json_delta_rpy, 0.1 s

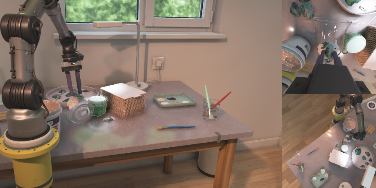R 368 140 139, -10 -24 -97, 93 -38 0, 28. Camera -459 -617 541, 83 43 -34, 47 -88 4

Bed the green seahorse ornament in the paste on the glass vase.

{"arm": {"position": {"x": 1.1, "y": -0.1, "z": -5.2}, "rotation": {"roll": 0.0, "pitch": 0.0, "yaw": 0.6}, "grip": 0.32}}
